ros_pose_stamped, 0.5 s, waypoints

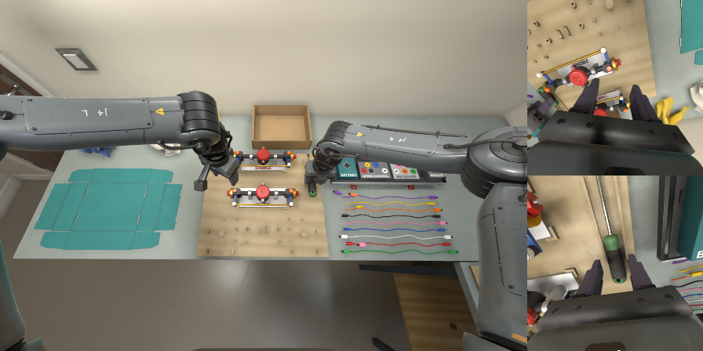R 512 -197 59, 0 0 -100, -3 -100 0, 46. L 466 118 207, 0 0 -100, 51 86 0, 55. Base. Head 0 66. Camera 220 0 766, 41 0 -91, 0 -100 0
right_pose: {position: {x: 0.5121, y: -0.1970, z: 0.0589}, orientation: {x: -1.000, y: 0.013, z: 0.001, w: 0.000}}
right_gripper: {position: 0.0462}
left_pose: {position: {x: 0.4662, y: 0.1177, z: 0.2075}, orientation: {x: 0.262, y: 0.965, z: -0.002, w: 0.001}}
left_gripper: {position: 0.0552}
base: {forward: 0.0000, left: 0.0000, turn_left: 0.000}
head: {pan: -0.002, tilt: 1.152}

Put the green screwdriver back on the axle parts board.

right_pose: {position: {x: 0.4655, y: -0.1519, z: 0.1464}, orientation: {x: -1.000, y: 0.013, z: 0.002, w: 0.001}}
left_pose: {position: {x: 0.4660, y: 0.1176, z: 0.2080}, orientation: {x: 0.262, y: 0.965, z: -0.002, w: 0.001}}
base: {forward: 0.0001, left: -0.0001, turn_left: 0.000}
